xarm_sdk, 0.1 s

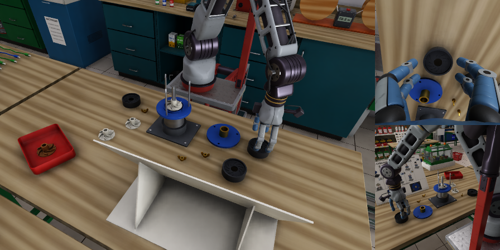R 634 371 65, 0 -1 -100, 96 27 0, 78, tips 18 -47 147, 18 46 147, -18 46 147, -18 -47 147. Base. Camera 1255 375 611, -68 -30 -66, -43 90 3
arm.set_servo_cartesian([633.6, 371.2, 64.8, -179.8, 0.5, 105.9])
arm.set_gripper_position(523)
arm.move_thumb(18.4, -47.3, 147.1)
arm.move_index(18.4, 46.3, 146.9)
arm.move_middle(-18.4, 46.4, 146.7)
arm.move_ring(-18.4, -46.8, 146.6)
base.move(0.0, 0.0, 0.0)

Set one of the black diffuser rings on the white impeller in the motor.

arm.set_servo_cartesian([633.1, 372.6, 48.7, -180.0, 0.0, 104.8])
arm.set_gripper_position(526)
arm.move_thumb(18.4, -47.5, 147.1)
arm.move_index(18.4, 46.6, 146.9)
arm.move_middle(-18.4, 46.8, 146.7)
arm.move_ring(-18.4, -46.7, 146.6)
base.move(0.1, 0.1, 0.0)
